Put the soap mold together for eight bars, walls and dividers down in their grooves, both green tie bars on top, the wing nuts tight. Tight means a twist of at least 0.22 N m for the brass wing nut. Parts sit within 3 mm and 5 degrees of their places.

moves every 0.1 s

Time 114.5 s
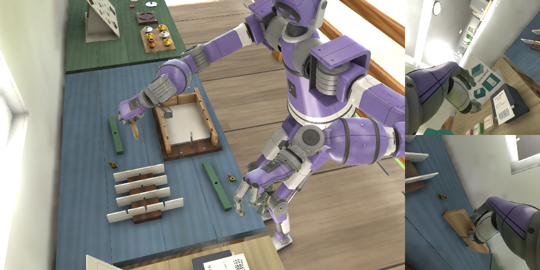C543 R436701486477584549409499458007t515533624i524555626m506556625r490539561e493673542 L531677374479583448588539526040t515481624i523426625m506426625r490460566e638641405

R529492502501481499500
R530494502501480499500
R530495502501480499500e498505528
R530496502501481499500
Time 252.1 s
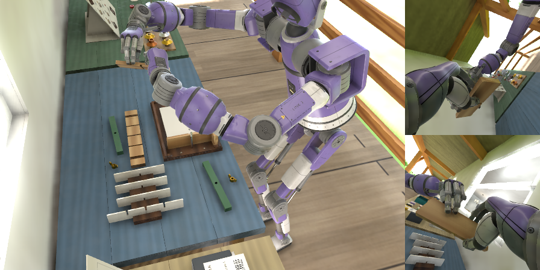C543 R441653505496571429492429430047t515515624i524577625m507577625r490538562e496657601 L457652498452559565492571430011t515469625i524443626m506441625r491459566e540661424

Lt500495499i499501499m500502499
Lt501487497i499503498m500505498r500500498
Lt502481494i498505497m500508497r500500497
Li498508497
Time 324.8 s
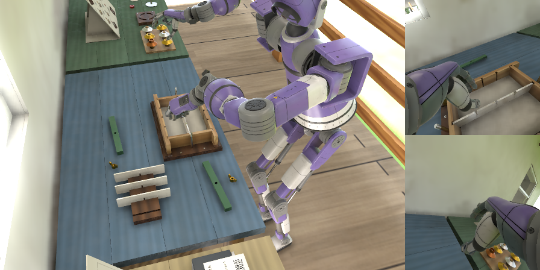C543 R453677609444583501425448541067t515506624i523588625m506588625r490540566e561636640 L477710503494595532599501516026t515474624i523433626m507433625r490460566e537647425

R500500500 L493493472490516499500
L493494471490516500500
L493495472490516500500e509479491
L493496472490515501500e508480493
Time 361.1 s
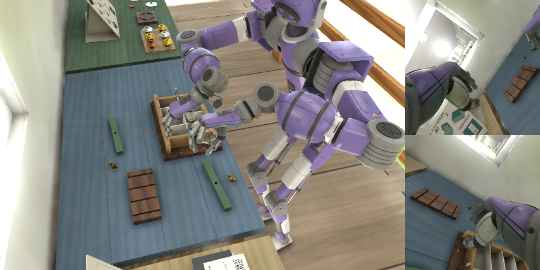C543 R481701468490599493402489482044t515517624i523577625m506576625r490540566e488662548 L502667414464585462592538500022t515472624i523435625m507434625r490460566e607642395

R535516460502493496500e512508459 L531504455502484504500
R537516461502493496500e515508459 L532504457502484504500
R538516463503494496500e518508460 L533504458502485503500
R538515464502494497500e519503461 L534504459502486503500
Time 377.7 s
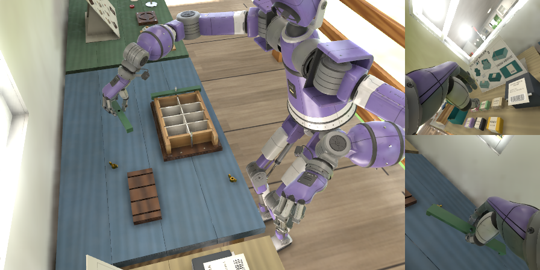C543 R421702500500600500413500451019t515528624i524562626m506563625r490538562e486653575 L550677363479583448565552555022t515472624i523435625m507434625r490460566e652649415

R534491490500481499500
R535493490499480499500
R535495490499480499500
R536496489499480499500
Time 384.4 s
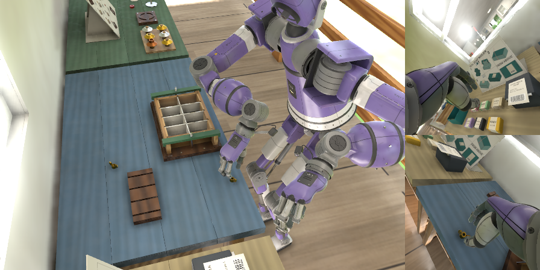C543 R526723446500600500428500431036t515521624i524573625m506572625r490540566e501677526 L550677363479582448565552555022t515472624i523435625m507434625r490460566e652649415

R500515500t501505500i500496500m500495500e508519505
R500518501t500505500e508519506
R500517500t500504500i500496500m500495500e508517505
R500516500t500504500i500496500m500495500e508516505
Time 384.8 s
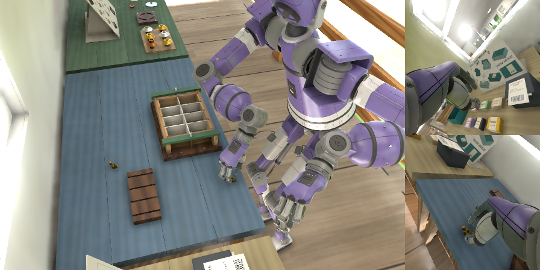C543 R526731446500600500427500431025t515527624i524568625m506566625r490540566e504684528 L550677363479583448565552555022t515472624i523435625m507434625r490460566e652649415

R501514500t500504500i500496500m500495500e507514504
R501509500t500504500i500496500m500495500e504509503
Rt500504500i500496500m500495500
Rt500504500i500496500m500495500
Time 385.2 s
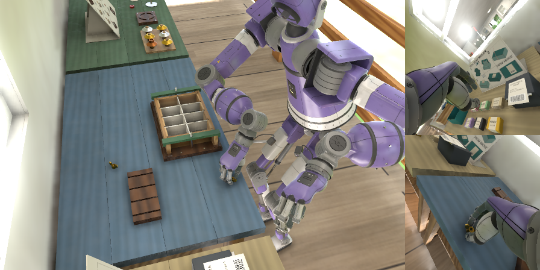C543 R526734446500600500428500431015t515531624i524563625m506560625r490540566e506688529 L550677363479583448565552555022t515472624i523435625m507434625r490460566e652649415

Rt500504500i500496500m500495500
Rt500499500i500496500m501500500
Ri500496501m500501500
Ri500496500
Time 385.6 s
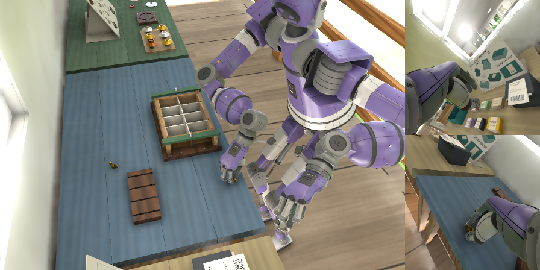C543 R526734446500600500428500431013t515531625i524558626m506560626r490540566e506688529 L550677363479583448565552555022t515472624i523435625m507434625r490460566e652649415

R500499500i500494500
R500494500
R500488500t500506499i499497499m500497499
R500483500t500509498i499497498m500495498r500500497
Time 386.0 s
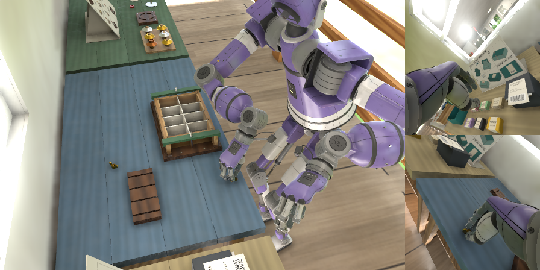C543 R526730446500600500427500431007t515533624i523553625m506558625r490540566e506687529 L550677363479582448565552555022t515472624i523435625m507434625r490460566e652649415

R500482500m500495498
R500487500t500500501i501499501m500499501r500500501
Rt500500501i501499501m500497501
Rt500501501m500497501
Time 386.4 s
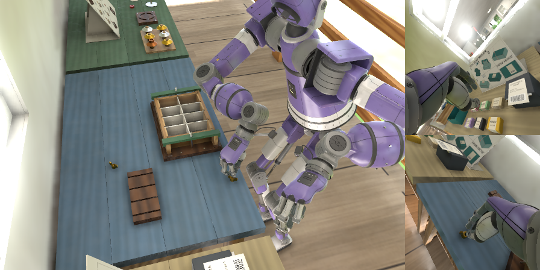C543 R526726446500600500428500431001t515537624i524551625m506554625r490540566e505685528 L551677363479583448565552555022t515472624i523435625m507434625r490460566e652649415

Rt500504500m500495500
Rr500497499
hold
hold
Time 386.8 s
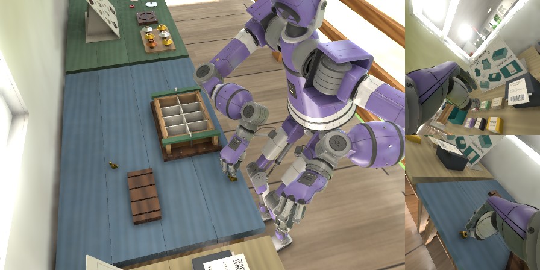C543 R526726446500600500428500431000t515540624i524551625m506551626r490537565e505685528 L550677363479583448565552555022t515472624i523435625m507434625r490460566e652649415

Rr500497499
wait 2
Rr501499501
Rr501499501
hold
Rr500499501
Rr500499501
Rr500499501
Rr500499501
R500500500500499500500t500498500i500505500m500505500r499506499
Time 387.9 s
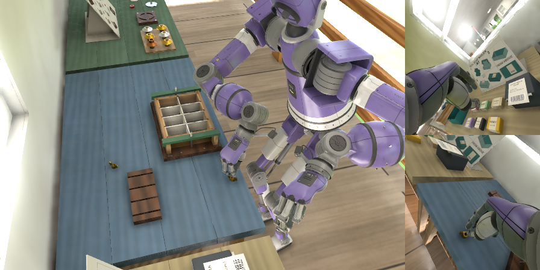C543 R526726446500600500428500431000t515540624i524551625m506551626r491533567e505685528 L550677363479583448565552555022t515472624i523435625m507434625r490460566e652649415

R500500500500497500500t500493500i500510500m500510500r499507499
R500500501500494500500t500487500i500515500m500515500
R500500501500491500500t500485500i500516500m500516500
R500500501500489500500
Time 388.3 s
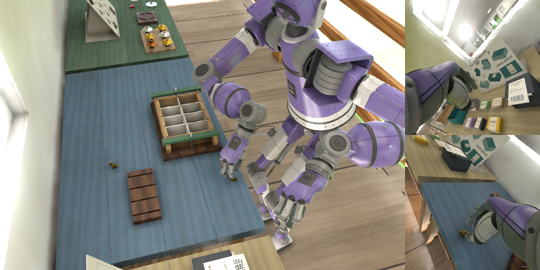C543 R526726446500600500433500426022t515529624i524565625m506565625r490540566e504685530 L550677363479583448565552555022t515472624i523435625m507434625r490460566e652649415

R500500501500488500500t500494500e492493509
R501500501500488499500
R501500501500489500500
R501501501500492500500
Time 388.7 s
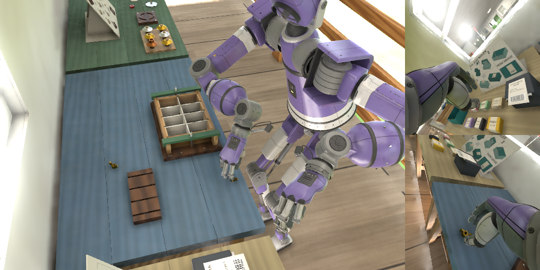C543 R526726447500600500445500416033t515523624i524571625m506571625r490540566e501682533 L551677363479583448565552555022t515472624i523435625m507434625r490460566e652649415

R500504500500495500500
R500509500
R500513501
R500512500
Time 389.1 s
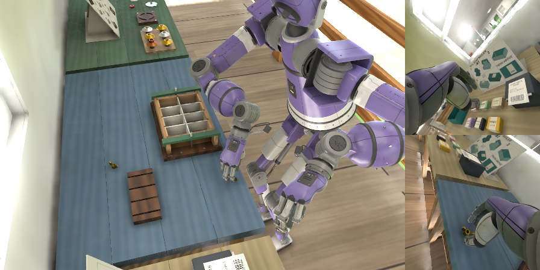C543 R527729447500600500451500413033t515523624i524571625m506571625r490540566e501684534 L550677363479583448565552555022t515472624i523435625m507434625r490460566e652649415

R500512500
R500511500
R500507500
hold
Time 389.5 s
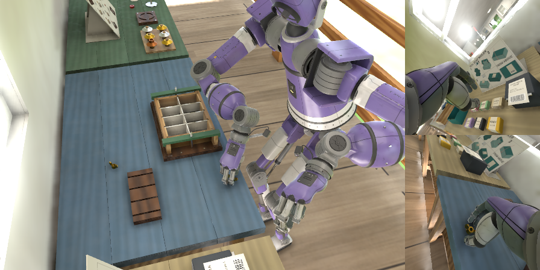C543 R527733447500600500451500413033t515523624i524571625m506571625r490540566e502686535 L550677363479583448565552555022t515472624i523435625m507434625r490460566e652649415

R500500500
hold
Rt500503500i500498500m500497500
R500500500499501500500t500505500i500496500m500495500
R500501500t500505500m500495500
Rt500504500i500496500m500495500
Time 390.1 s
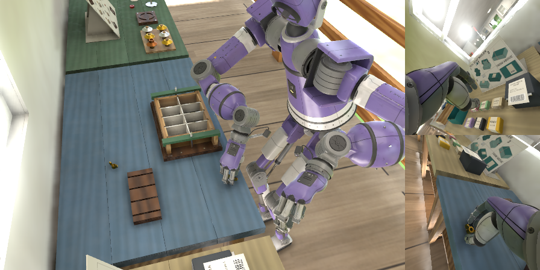C543 R527734447500600499450499413026t515527624i524568625m506567625r490540566e502686535 L550677363479583448565552555022t515472624i523435625m507434625r490460566e652649415

R500501500500500499500t500504500i500496500m500495500
R500500500t500504500i500496500m500495500
Rt500504500i500496500m500495500
Rt500504500i500496500m500495500
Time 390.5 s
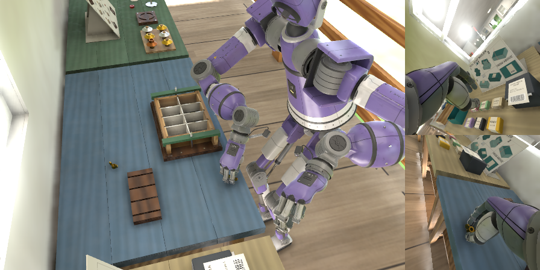C543 R527734447501600499450500413016t515531624i524563625m506561626r490540566e502686536 L550677363479583448565552555022t515472624i523435625m507434625r490460566e652649415

Rt500504500i500496500m500495500
Rt499499500i500496500m500499499
Ri500496500m500500499
Ri500496500
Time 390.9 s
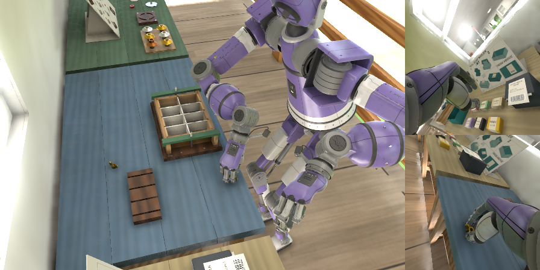C543 R527734447501600499450500413013t515531625i524558625m506559625r490540566e502686536 L550677363479583448565552555022t515472624i523435625m507434625r490460566e652649415

R500499500i500495500
R500495500i500495500
R500489500t501505499i499499499m500498499e496493497
R500483500t501510498i499499499m500496499r500501498e494490496
